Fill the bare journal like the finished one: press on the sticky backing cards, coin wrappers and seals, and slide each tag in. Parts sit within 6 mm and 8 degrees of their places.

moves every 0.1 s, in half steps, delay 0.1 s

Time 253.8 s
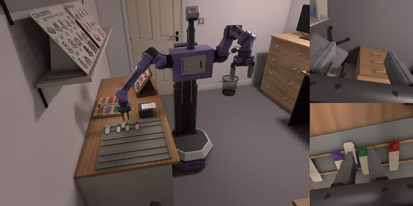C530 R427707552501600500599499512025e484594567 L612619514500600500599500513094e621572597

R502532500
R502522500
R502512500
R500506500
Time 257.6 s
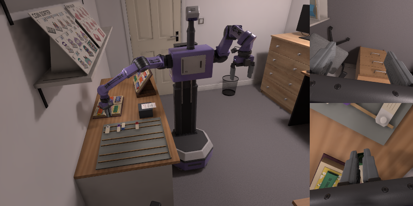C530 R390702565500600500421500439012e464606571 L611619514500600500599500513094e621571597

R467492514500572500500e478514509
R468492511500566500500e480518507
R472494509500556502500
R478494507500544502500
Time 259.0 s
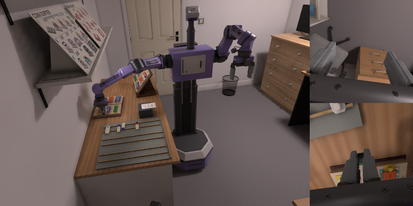C530 R382700568500600500400500494012e458610573 L611619514500600500599500513094e621571597

R502536496
R500540494500502500500
R500536496
R500528498
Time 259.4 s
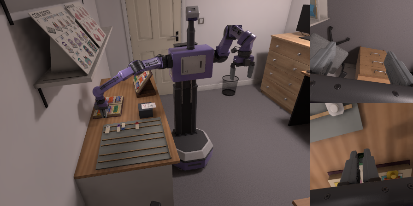C530 R382707567500600500400500495012e456614574 L611619514500600500599500513094e621571597

R500522500
R502518500
R502514500
hold
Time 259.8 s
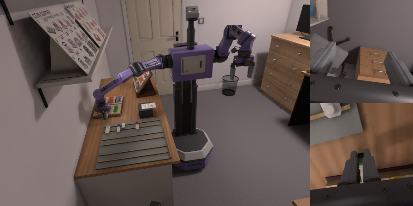C530 R382711566500600500400500495012e456616574 L611619514500600500599500513094e621571597

R500500502
R500492504
R500492510
R499494518
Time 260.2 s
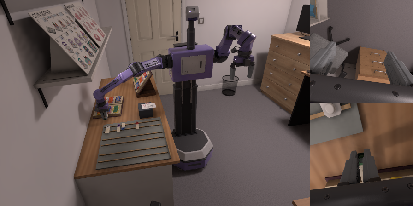C530 R382710567500600500400500495012e456615574 L611619514500600500599500513094e621571597

R499498524e502498500
R497500526
R499500530
R498500534
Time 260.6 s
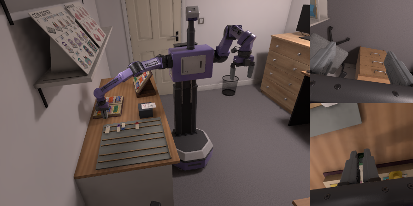C530 R382710572500600500400500495012e455615574 L611619514500600500599500513094e621571597

R498500538
R498500544
R498500544
R498500544
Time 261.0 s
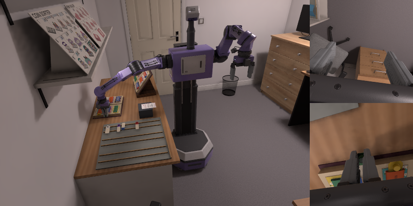C530 R381710579500600500400500495012e454613576 L611619514500600500599500513094e621571597

R498500538
R499500532e494500504
R499500522e498500502
R501500516e500502500
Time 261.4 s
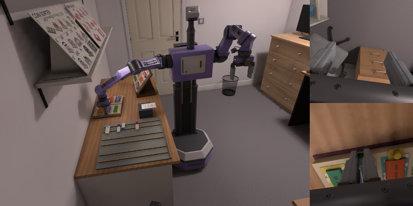C530 R381710585500600500400500495012e453613577 L611619514500600500599500513094e621571597

hold
hold
hold
R500500500500500500508
hold
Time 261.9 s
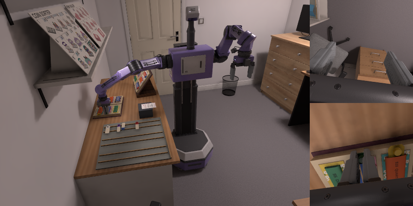C530 R381710586500600500400500495012e453613577 L611619514500600500599500513094e621572597

hold
hold
R500498500
R500494500
R500492504
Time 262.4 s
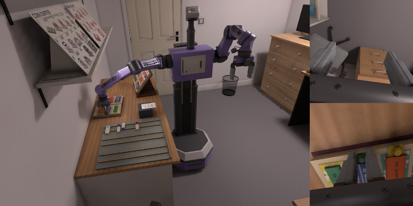C530 R381710586500600500400500495020e453613577 L611619514500600500599500513094e621572597

R499492528
R498496550
R496500554
R498502538
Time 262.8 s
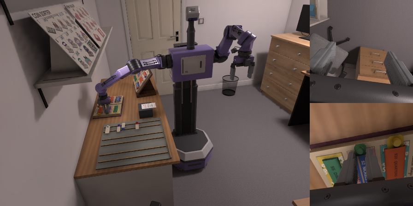C530 R381709593500600500400500495020e451611579 L611619514500600500599500513094e621572597

R499506518
R500510504
hold
hold
